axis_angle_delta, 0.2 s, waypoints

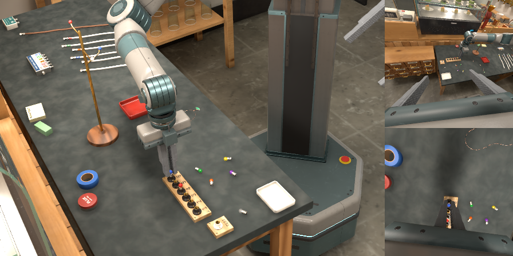R 686 -250 847, 0 0 -100, -67 74 0, 10. L 624 215 1207, 28 -68 -68, -77 -58 26, 128. Camera 1711 186 1898, -73 -26 -64, -27 96 -8

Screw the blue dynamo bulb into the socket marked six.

right position: 0.2 0.1 0.0; rotation: 0.01 -0.01 -1.00 34.8; gripper: 0.9
left position: 0.0 0.0 0.0
